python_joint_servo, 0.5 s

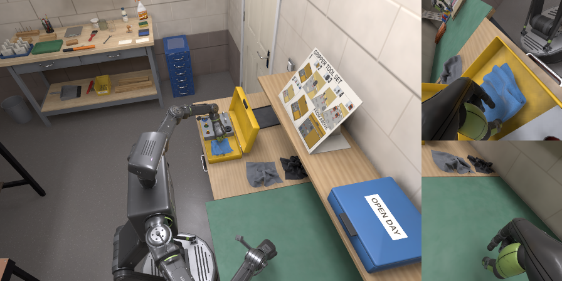R joints 87 71 -102 113 82 -39 16, 453 -244 112, -7 12 -99, 86 50 0, 5, tips 15 33 125, 16 62 126, 6 44 74, -10 41 66, -21 39 60. L joints 79 71 -107 49 140 -75 -128, 424 559 40, 18 9 -98, -3 100 9, 11, tips 15 -28 124, 15 -65 125, 6 -44 74, -10 -41 66, -21 -39 59. Torso joints 424. Base. Camera 207 -699 1397, 8 68 -73, 98 -18 -6
right.servo_j([1.517, 1.243, -1.774, 1.975, 1.423, -0.687, 0.283])
right.gripper.move(0.005)
right.move_thumb(0.015, 0.033, 0.125)
right.move_index(0.016, 0.062, 0.126)
right.move_middle(0.006, 0.044, 0.074)
right.move_ring(-0.010, 0.041, 0.066)
right.move_little(-0.021, 0.039, 0.060)
left.servo_j([1.376, 1.233, -1.867, 0.847, 2.451, -1.309, -2.239])
left.gripper.move(0.011)
left.move_thumb(0.015, -0.028, 0.124)
left.move_index(0.015, -0.065, 0.125)
left.move_middle(0.006, -0.044, 0.074)
left.move_ring(-0.010, -0.041, 0.066)
left.move_little(-0.021, -0.039, 0.059)
torso.move(0.424)
base.move(0.000, 0.000, 0.000)

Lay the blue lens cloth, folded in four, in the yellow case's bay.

right.move_index(0.015, 0.061, 0.126)
right.move_middle(0.006, 0.044, 0.075)
right.move_ring(-0.010, 0.040, 0.067)
left.servo_j([1.469, 1.286, -1.848, 0.986, 2.365, -1.299, -2.067])
left.move_thumb(0.016, -0.029, 0.124)
